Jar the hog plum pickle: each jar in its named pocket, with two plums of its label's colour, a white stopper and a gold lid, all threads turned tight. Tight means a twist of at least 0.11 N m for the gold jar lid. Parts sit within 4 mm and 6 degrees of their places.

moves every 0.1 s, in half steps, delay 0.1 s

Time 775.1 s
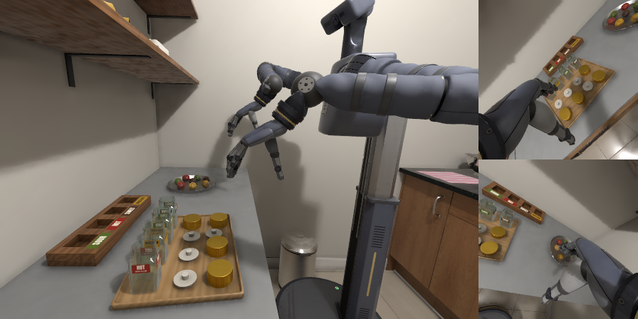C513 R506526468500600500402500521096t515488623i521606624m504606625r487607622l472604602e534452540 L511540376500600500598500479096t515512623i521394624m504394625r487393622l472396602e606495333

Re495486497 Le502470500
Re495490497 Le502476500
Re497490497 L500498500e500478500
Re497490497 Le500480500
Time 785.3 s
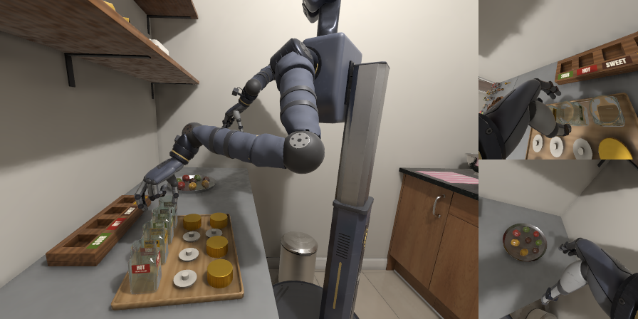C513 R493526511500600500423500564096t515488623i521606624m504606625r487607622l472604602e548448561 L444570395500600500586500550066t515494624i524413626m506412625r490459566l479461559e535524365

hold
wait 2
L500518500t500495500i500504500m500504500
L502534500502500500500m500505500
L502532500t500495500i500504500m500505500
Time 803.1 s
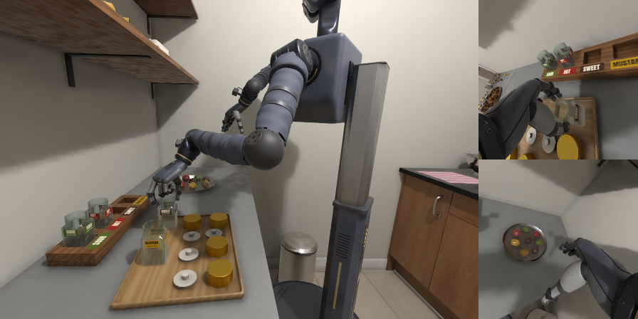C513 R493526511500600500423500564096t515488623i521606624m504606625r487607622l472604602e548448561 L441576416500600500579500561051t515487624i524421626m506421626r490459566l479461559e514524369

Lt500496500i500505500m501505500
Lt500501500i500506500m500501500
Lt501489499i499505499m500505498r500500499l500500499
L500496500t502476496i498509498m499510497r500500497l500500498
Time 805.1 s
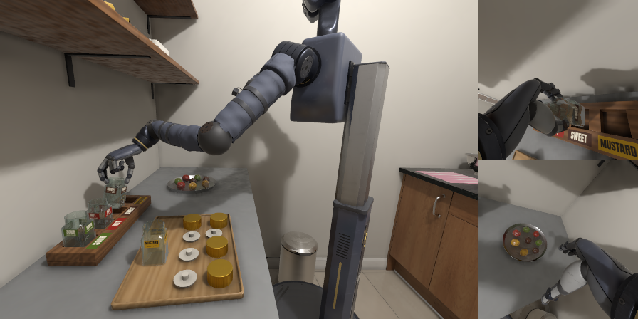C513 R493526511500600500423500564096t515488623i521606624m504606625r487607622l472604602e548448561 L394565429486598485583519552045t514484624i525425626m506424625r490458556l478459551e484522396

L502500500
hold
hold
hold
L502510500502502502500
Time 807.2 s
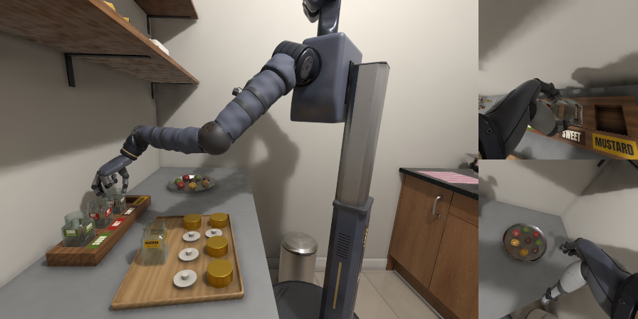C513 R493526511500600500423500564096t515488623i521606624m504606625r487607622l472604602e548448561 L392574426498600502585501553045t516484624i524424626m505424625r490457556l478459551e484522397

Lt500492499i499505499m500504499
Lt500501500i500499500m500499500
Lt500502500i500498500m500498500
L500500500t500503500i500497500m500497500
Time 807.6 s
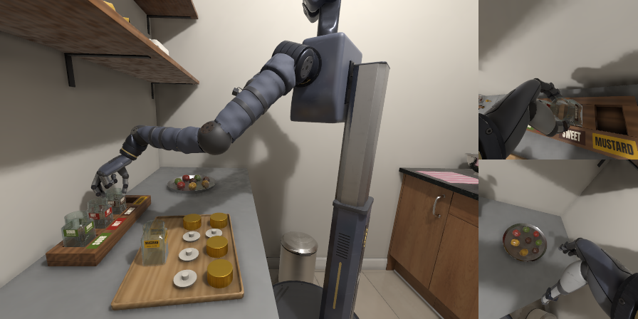C513 R493526511500600500423500564096t515488623i521606624m504606625r487607622l472604602e548448561 L392574426499600502585500553050t515487624i524422625m506422625r490457556l478459551e484522397

L500494500t500503500i500496500m500496500
L502470498t500510500i500489500m500489500r500501504l500500503e495488487
L510448492498498500500t500507500i500491500m500492500r500501503l500501503e495482474
L531446470498496500500i500494500r500502507l501502506
L554456448498494500500t499500500m501499500r500501504l500501504
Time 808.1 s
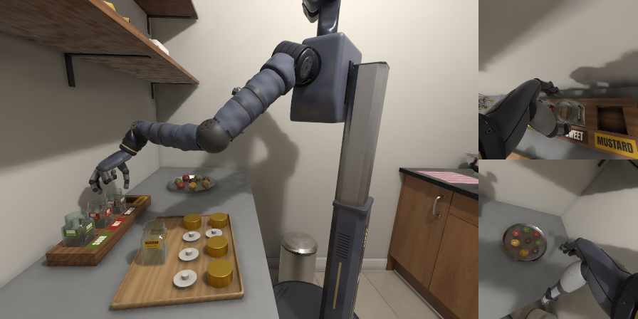C513 R493526511500600500423500564096t515488623i521606624m504606625r487607622l472604602e548448561 L393567425499600501584500554067t515495624i524412626m506413625r490458559l478459553e484519391

L568468433500494500500t500499500l500500503
L573478428500492498500r500500502l500500502
L575486428498492498500r500500502
L575492430498492498500r500500502
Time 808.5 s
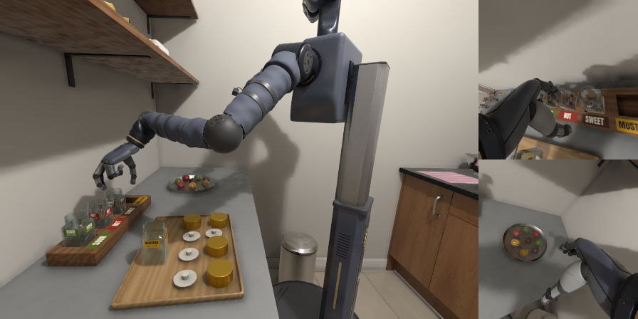C513 R493526511500600500423500564096t515488623i521606624m504606625r487607622l472604602e548448561 L408561410499600501581500558067t515494624i524412626m507412625r490459563l478460558e495515373

L575496428498492498500r500500502l501500501
L575498428500492498500e576484441
L575502428500494500500r500500502e583490448
L575506428498494500500l500501501e587496459
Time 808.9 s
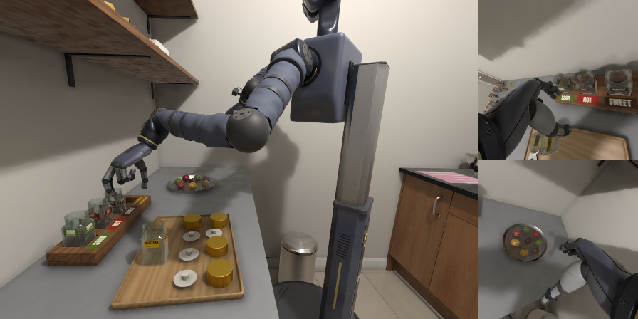C513 R493526511500600500423500564096t515488623i521606624m504606625r487607622l472604602e548448562 L424560395500600501578500562067t515494624i524412626m507412625r490459565l479460559e512513361

L573510428498492500500e591500469
L570512431500492500500e589498476
L562518442e580496482
L551522452500496498500e566496490
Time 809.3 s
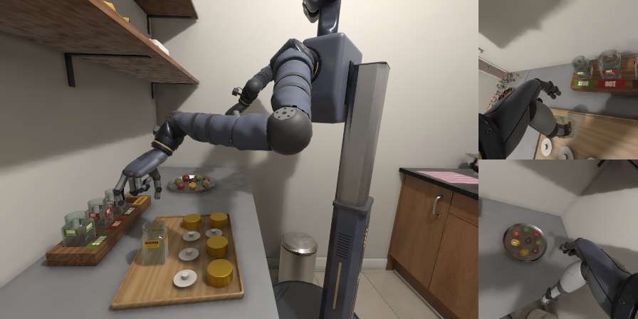C513 R493526511500600500423500564096t515488623i521606624m504606625r487607622l472604602e548448561 L439562380499600500575500566067t515494624i524412626m507412625r490459566l478461560e531512355

L536528465
L523528478498500500500
L510520490
hold
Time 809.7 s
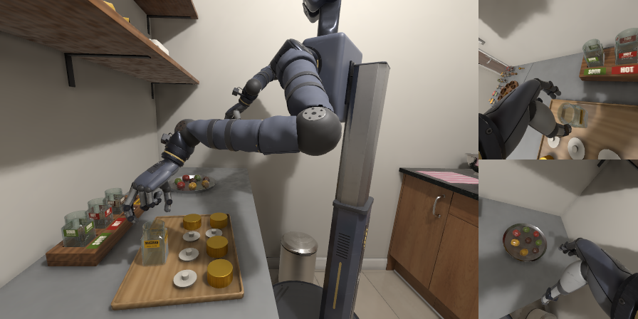C513 R493526511500600500423500564096t515488623i521606624m504606625r487607622l472604602e548448561 L446568373500600500574500567067t515494624i524412626m507412625r490459566l478461560e538512355

hold
hold
hold
hold
L500506500
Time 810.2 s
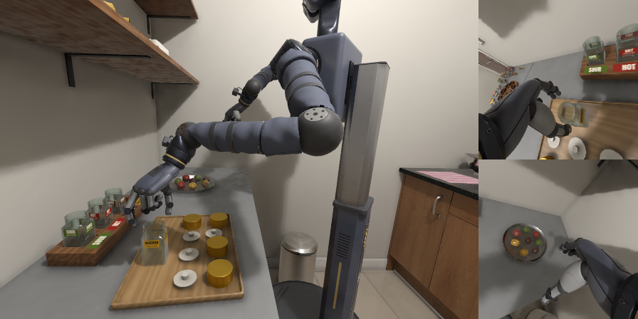C513 R493526511500600500423500564096t515488623i521606624m504606625r487607622l472604602e548448561 L446568373500600500574500567067t515494624i524412626m507412625r490459566l478461560e538512355

L500512502
hold
hold
hold
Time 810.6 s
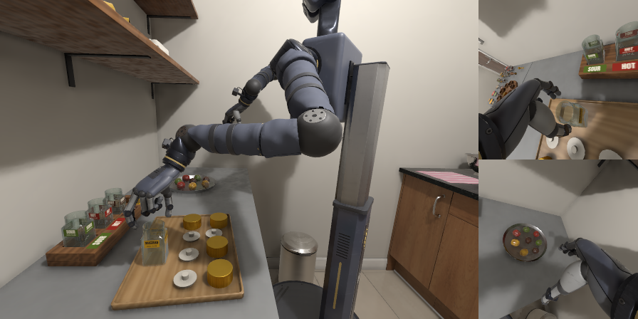C513 R493526511500600500423500564096t515488623i521606624m504606625r487607622l472604602e548448561 L446570373500600500574500567067t515494624i524412626m507412625r490459566l478461560e538513355

L502518498502500500500t500495500i500504500m500505500
L502534498
L500532498t500495500i500504500m500505500
L500520500t500495500i500505500m500505500
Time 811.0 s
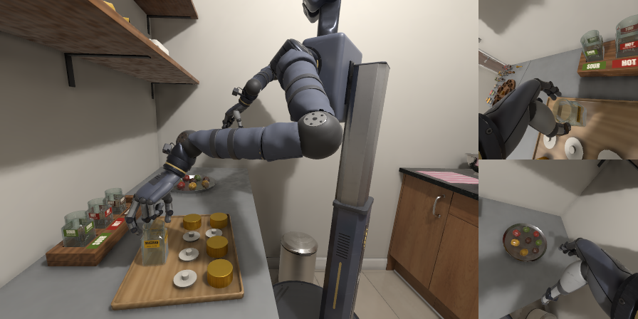C513 R493526511500600500423500564096t515488623i521606624m504606625r487607622l472604602e548448561 L446575373500600501574500567058t515490624i524416626m507417625r490459566l478461560e539515356

L500510500m500505500
Lt500496500i500505500m500505500
Lt500496500i500505500m500505500
Lt500496500i500505500m500505500
Lt500501500i500505500m500500499
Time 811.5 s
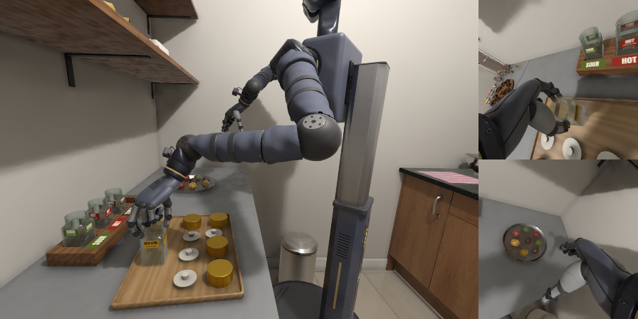C513 R493526511500600500423500564096t515488623i521606624m504606625r487607622l472604602e548448561 L446576373500600501574500567049t515487625i524422626m507423626r490459566l478461560e539515357

Lt500493499i499503499m500503499r500500499
L500496502t501480497i499508499m500508498r500500497l501499498
L499478506t502468493i498512497m499514496e493490494
L493460515t502468492i499515497m499515495r500500497l501500497e486488491
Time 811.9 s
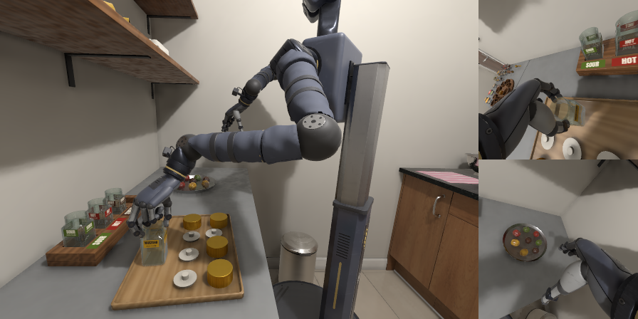C513 R493526511500600500423500564096t515488623i521606624m504606625r487607622l472604602e548448561 L446575374500600501574500567046t515484624i524423625m506423625r490459564l479461558e538515356

L479454538t502468492i498517497m499517495r500500497l501500497e464496498
L465458566r500500497e441506510
L459466583498502500500r500500497l500500498e426512519
L460474592498504500500r500500497l500500498e421514526
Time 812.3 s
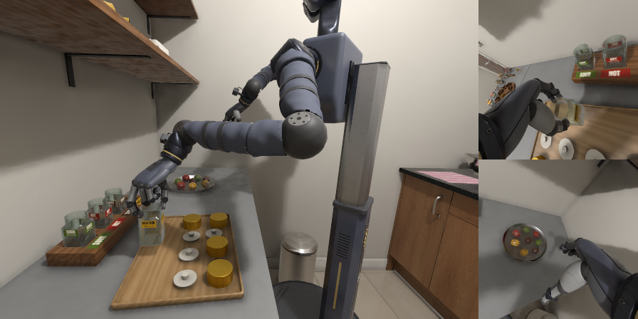C513 R493526511500600500423500564096t515488623i521606624m504606625r487607622l472604602e548448561 L440566386500600500575500567045t515484624i523424625m505424625r490460561l479461555e527515358

L465478595500504500500e422514530
L469480598502504500500r500499497l500499498
L469482598500504500500
L469484598500504500500
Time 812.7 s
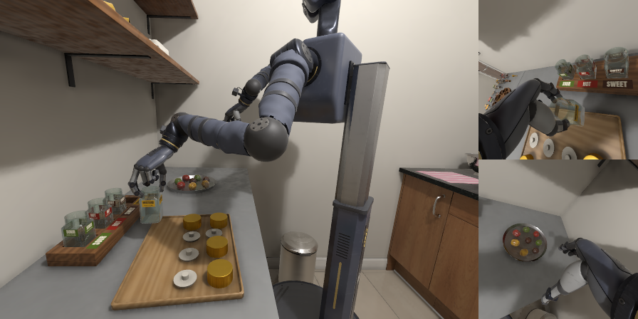C513 R493526511500600500423500564096t515488623i521606624m504606625r487607622l472604602e548448561 L433562407500600500577500564045t515484624i523424625m505424625r490459558l479460553e510519366

L465488597498504502500r499499498l500499498
L462492598495504503500
L457492595494504507500
L449492591492504508500
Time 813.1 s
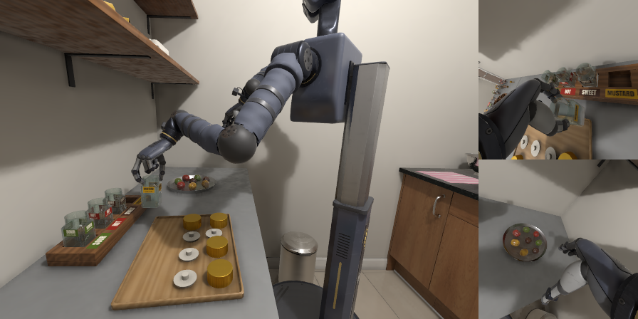C513 R493526511500600500423500564096t515488623i521606624m504606625r487607622l472604602e548448561 L424560427497600496578505562045t515484624i523424625m505424625r490458556l478459551e496524382

L441494585492504510500
L432498577492504510500e449502585
L426502568492504508500e454494580
L420506556492504508500e458490579
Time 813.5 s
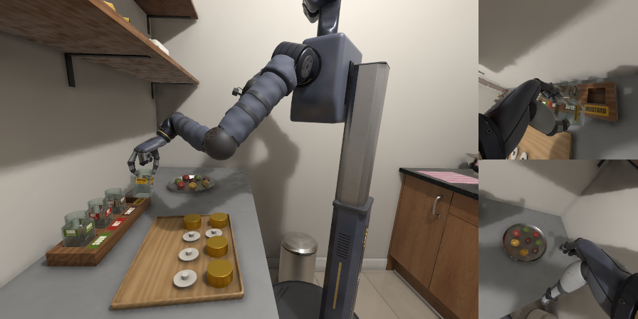C513 R493526511500600500423500564096t515488623i521606624m504606625r487607622l472604602e548448561 L410559444491599489579514559045t515484624i523424625m505424625r490458556l478459551e485525401

L424512541492502508500
L434516529494502507500
L453522516
L472526506
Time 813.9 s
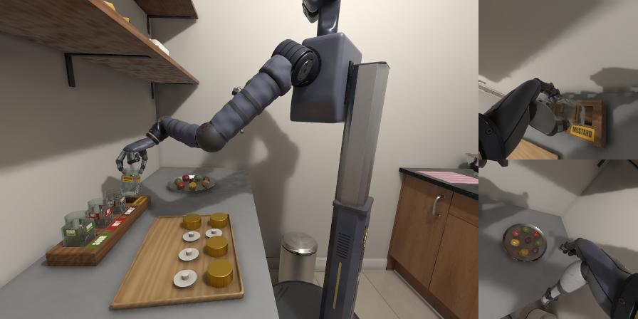C513 R493526511500600500423500564096t515488623i521606624m504606625r487607622l472604602e548448561 L395563451487598484579520558045t515484624i523424625m505424625r490458556l478459551e479523414

L489520502502500502500
L498508500
hold
hold
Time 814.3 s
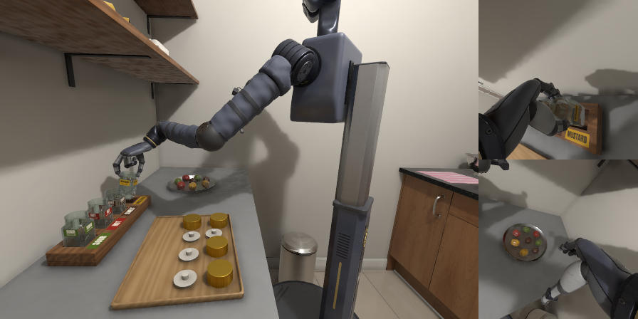C513 R493526511500600500423500564096t515488623i521606624m504606625r487607622l472604602e548448561 L394565451486598485579520558045t515484624i523424625m505424625r490458556l478459551e479523416

L502498500502504500500
L502500500504508501500
L502508500
L502516500
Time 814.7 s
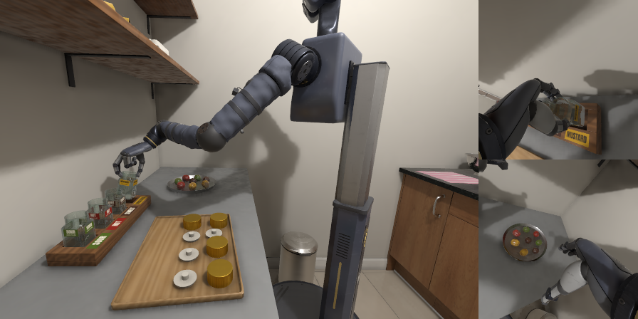C513 R493526511500600500423500564096t515488623i521606624m504606625r487607622l472604602e548448561 L394566451485598487581520555045t515484624i523424625m505424625r490458556l478459551e480523414

L505514503
L507506508
L508502508
L507502506502500498500
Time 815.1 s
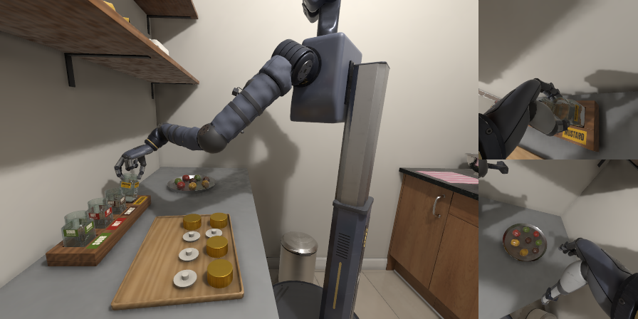C513 R493526511500600500423500564096t515488623i521606624m504606625r487607622l472604602e548448561 L395568452485598487581520555045t515484624i523424625m505424625r490458556l478459551e480524415

L500506498506500493500t501468492m501516496r500499500l500499500
L492512492510500490500
L485520484516500485500
L483522482518502483500
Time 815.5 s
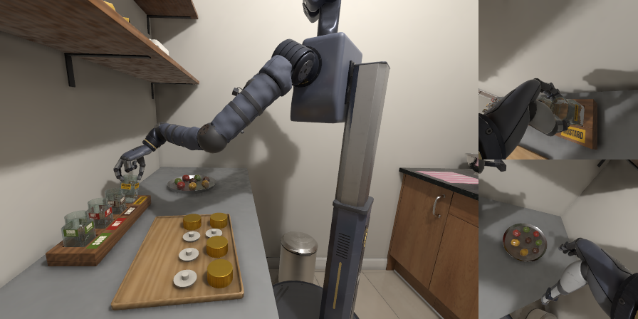C513 R493526511500600500423500564096t515488623i521606624m504606625r487607622l472604602e548448561 L394570450491599494582511556045t515484624i524424625m506424625r490458556l478458551e480523414

L485522484516502485500
L488520487512500490500
L493512492507500495500
L498502498502500498500
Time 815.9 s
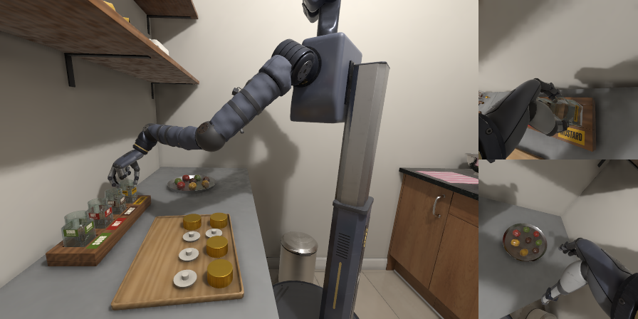C513 R493526511500600500423500564096t515488623i521606624m504606625r487607622l472604602e548448561 L391574448499600503583499556045t514484624i524424625m506424625r490457556l478458551e479522414

hold
hold
L500502500t502475495i499512498m500512497
L500502500t501491499i500504499m500504499
Lt500501500i500499500m500499500
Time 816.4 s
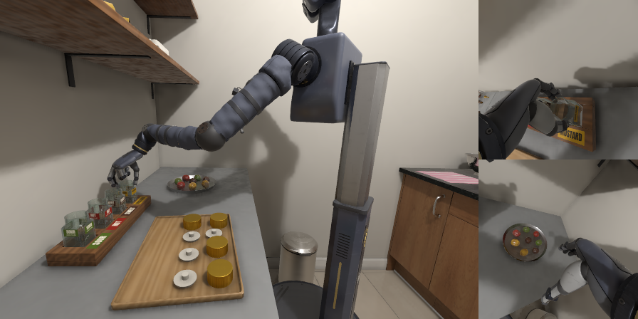C513 R493526511500600500423500564096t515488623i521606624m504606625r487607622l472604602e548448561 L391574448499600503583499556046t514485624i524424625m506424625r490457556l478458551e479522414

L500500500t500502500i500498500m500498500
L500498500t500503500i499497500m500497500
L500494500t500504500i500496500m500496500
L503470505498502500500t500508500i500491500m500491500r500500503l501502502
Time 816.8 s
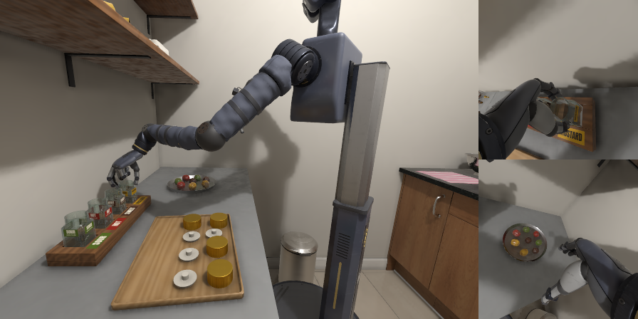C513 R493526511500600500423500564096t515488623i521606624m504606625r487607622l472604602e548448561 L391574448499600503583499556052t514488625i524421625m506421625r490457556l478458551e479522414

L509450516498506500500t501506500i500493500m500493500r500501504l500501503
L527454547500522500500t501503500i500496500r500502507l500501504e499496487
L545474575500540500500m500499500r500501504l500501503
L554492590498550500500t500499500r500500504l501503504
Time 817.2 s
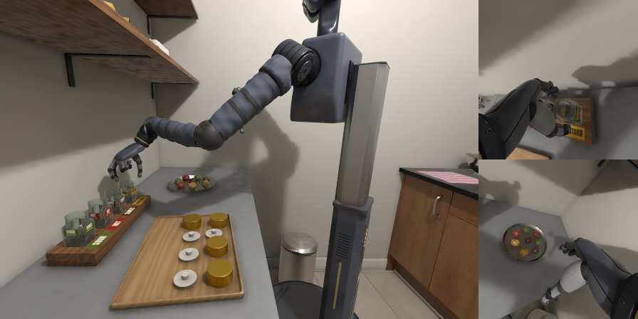C513 R493526511500600500423500564096t515488623i521606624m504606625r487607622l472604602e548448561 L394567453499600502587500550065t515494625i524414625m506414625r490459560l478459554e478522412

L555502594498552500500r500500502l501502503
L555506596498552500500r500500502l501500504
L555510594500552500500r500500502l501500502
L554512592500550500500r500500502e503506513
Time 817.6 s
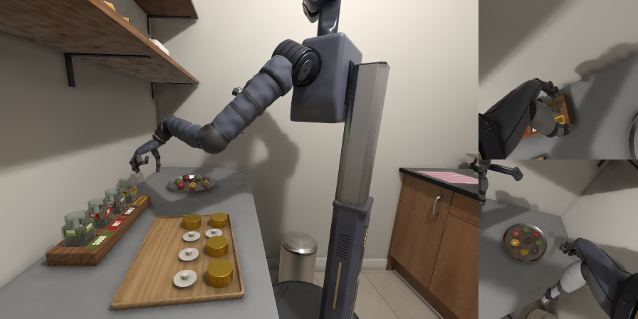C513 R493526511500600500423500564096t515488623i521606624m504606625r487607622l472604602e548448561 L406566473500600501599500514064t515493625i524414625m506413625r490459564l479461558e481524413

L554514592500550500500l500500501
L553514593500550500500r500501501
L553518593500552500500
L553518593500552500500
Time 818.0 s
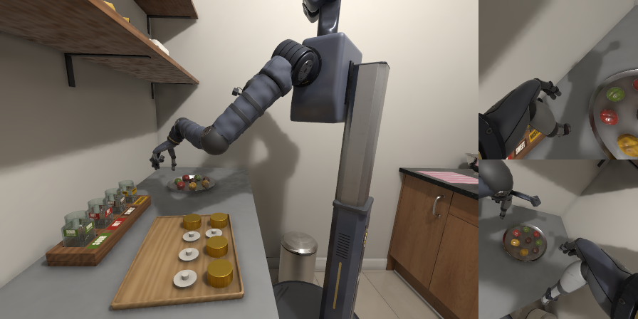C513 R493526511500600500423500564096t515488623i521606624m504606625r487607622l472604602e548448561 L419570495500600500596500472064t515493625i524414626m506413625r490460566l479461560e482526418

L554520592500550500500
L554522590500550500500
L552524589502550498500
L552528589502550498500
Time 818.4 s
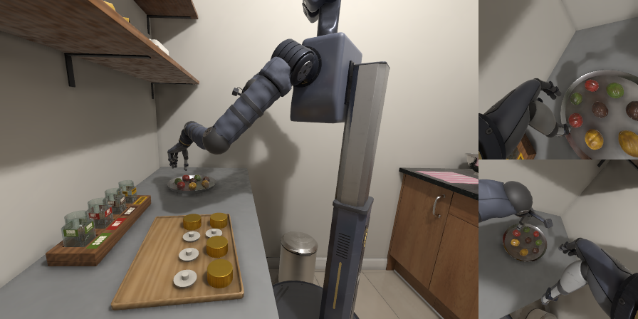C513 R493526511500600500423500564096t515488623i521606624m504606625r487607622l472604602e548448561 L431574515500600499578500438064t515493625i524414626m506413625r490460566l479461560e483527428

L549530586500548500500
L545530577500532500500
L537532563502516500500e509498551
L529532545
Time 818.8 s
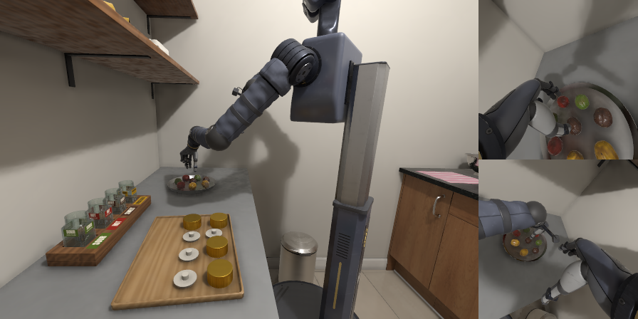C513 R493526511500600500423500564096t515488623i521606624m504606625r487607622l472604602e548448561 L441581533500600500557500418064t515493625i524414626m506413625r490460566l479461560e484526440

L516528528
L508518512
hold
hold
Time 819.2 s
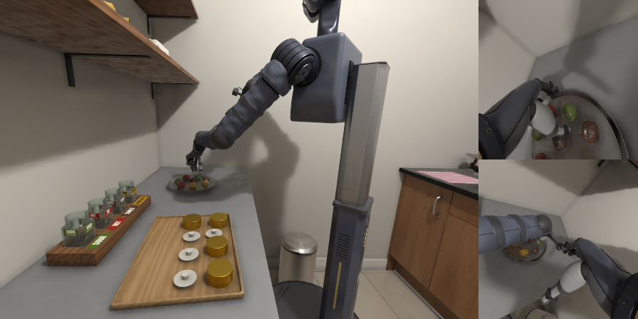C513 R493526511500600500423500564096t515488623i521606624m504606625r487607622l472604602e548448561 L444586538500600500556500417064t515493625i524414626m506413625r490460566l479461560e486526444

L500500500
Lt500497500i500504500m500504500
L500506500t500496500i500502500m500502500r500500499l500500499
L500512500t501486499i499507500m500507499r500500497l500500498
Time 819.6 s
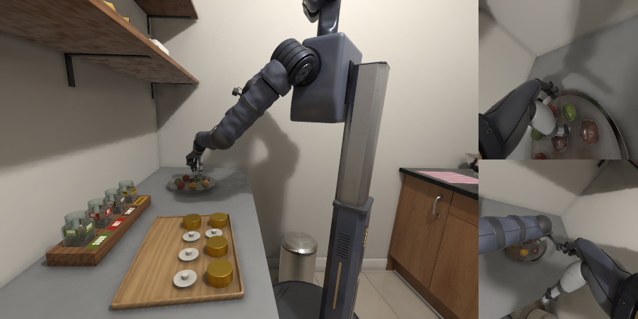C513 R493526511500600500423500564096t515488623i521606624m504606625r487607622l472604602e548448561 L444586538500600500556500417060t515491625i524416626m506416625r490460566l478461560e486526444

Lt500499500i500501500m500501500r500499500l501500500
Lt500490499i499507499m500507499r500500499l501500499
L500500500t499505500i500499500m500499500r500500502l500500501
Lm500499500r500500501
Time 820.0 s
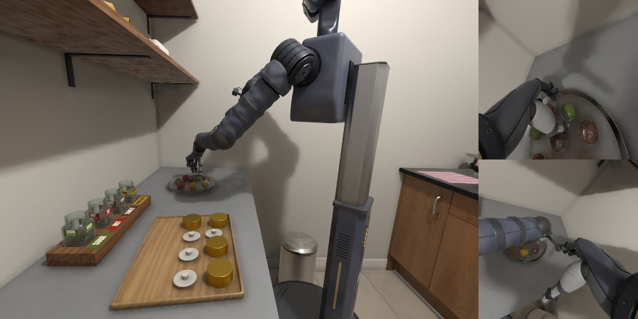C513 R493526511500600500423500564096t515488623i521606624m504606625r487607622l472604602e548448561 L444588538500600500556500417047t515483624i523421625m506421625r490460565l479461559e486527444

Lt500506500l500500501
L500502500t500495500i500505500m500504500
L500520500t500494500i500505500
L500536502498500500500i500505500
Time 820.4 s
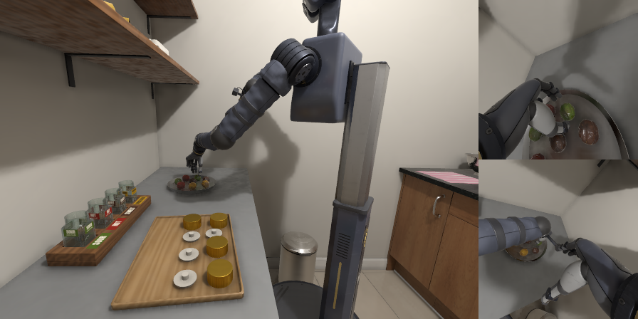C513 R493526511500600500423500564096t515488623i521606624m504606625r487607622l472604602e548448561 L444589538500600500557500418047t515484624i523422626m506421625r490460566l479461560e487527445

L502534502t500496500i500505500m500504500
L500520500t500496500i500505500m500504500
L500510498i500505500m500504500
Lt500501500i500501500m500504500
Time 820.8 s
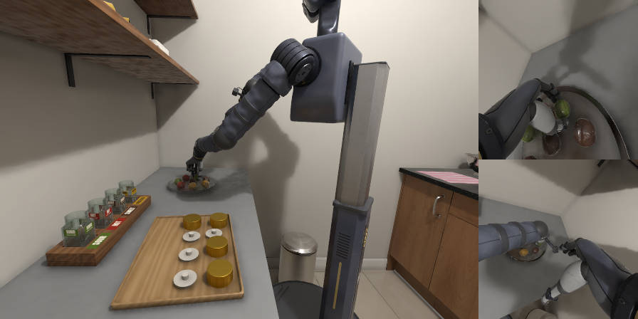C513 R493526511500600500423500564096t515488623i521606624m504606625r487607622l472604602e548448561 L444594538500600499556499417039t515481624i523426626m506426625r490460566l479461560e488527447

Lm500504501
Lm500504500
Lt501497500i500502500m500500499
Lt501491499i500504499m500501499r500500498l500500498
Lt501492499r500500497l501500497
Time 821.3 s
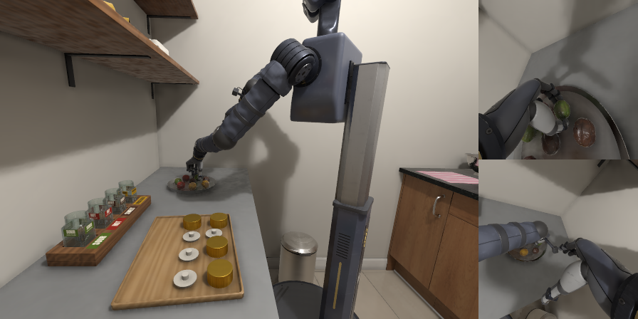C513 R493526511500600500423500564096t515488623i521606624m504606625r487607622l472604602e548448561 L444595538500600499556499417039t515482624i523427626m506428625r490460566l479461560e488527447

hold
L500496500t500493499i499505499m500503499r500500497l501499497
L500474500t500492499r500500497
L498448498t500491499i499506499m500504499l500500498
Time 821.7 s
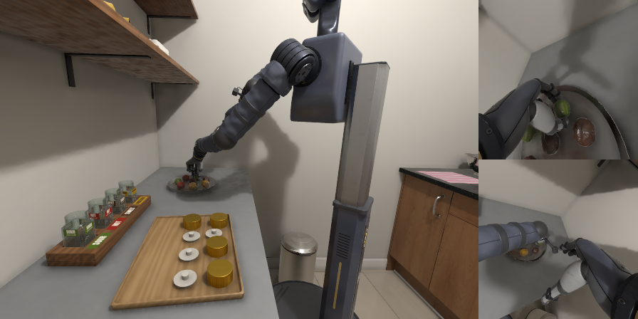C513 R493526511500600500423500564096t515488623i521606624m504606625r487607622l472604602e548448561 L444594538500600499556499417036t515480624i524428625m506429625r490460563l479461556e487527446

L492426480500494500500i500506499r500500497l500500498
L487416456500486500500t501491498i500507499m500504499l500500498
L480424432500480500500t501490498m500505499r500499497l500499498
L473436416500476500500t502489498i499507499r500499497l500499498
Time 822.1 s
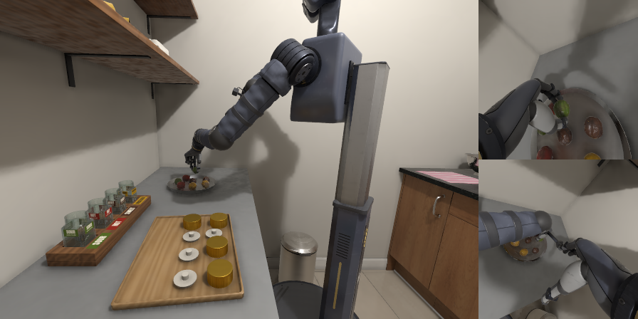C513 R493526511500600500423500564096t515488623i521606624m504606625r487607622l472604602e548448561 L442578532500600500562500421035t514479624i524428625m506429625r490460559l479460554e484527435

L469450407500474498500t502488498i499508499m500505499l500499498
L468458403500474498500r500499498e487492419
L469464399498474500500l500499499e489488420
L467468397498474500500e494486423
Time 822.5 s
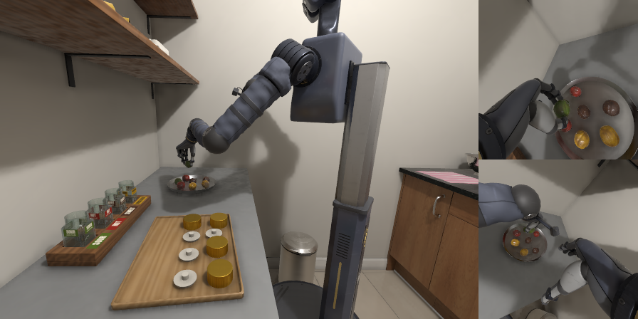C513 R493526511500600500423500564096t515488623i521606624m504606625r487607622l472604602e548448561 L435567512500600500576500435034t515479624i524429626m506430625r490459557l478459551e481525418

L467474397500474500500r499498499e500486424
L467478397500474500500e502484425
L469480397500474500500e504480427
L467482397498472498500
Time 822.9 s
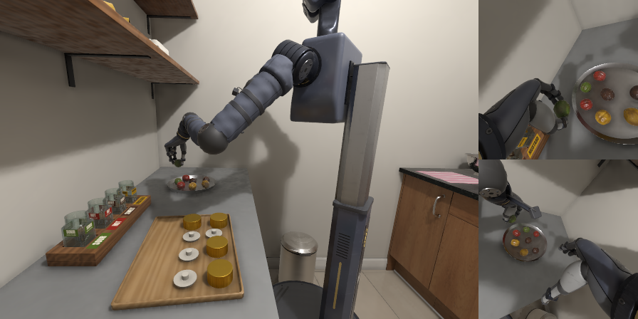C513 R493526511500600500423500564096t515488623i521606624m504606625r487607622l472604602e548448561 L429562492499600500586501449034t515479624i524429626m506430625r490457556l478458551e481523405

L465484396498472500500
L466484394500474500500
L468488395500474500500
L468488395500474500500
